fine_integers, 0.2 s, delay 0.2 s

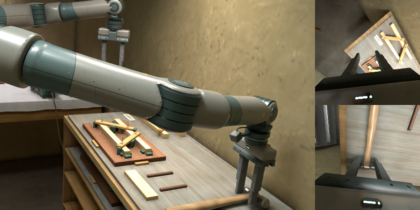R 746 -429 34, -1 0 -100, 9 100 0, 50. L 676 382 237, 0 0 -100, 82 -57 0, 61. Base. Camera -34 -1132 582, 51 81 -29, 85 -51 9
74598,-42852,3437,-1442,-31328,-19,4970,67597,38188,23654,27795,14633,19,6051,0,0,0

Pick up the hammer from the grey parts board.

74645,-42863,2475,-1450,-31341,-20,4970,67589,38181,23662,27789,14629,15,6051,0,-5,2
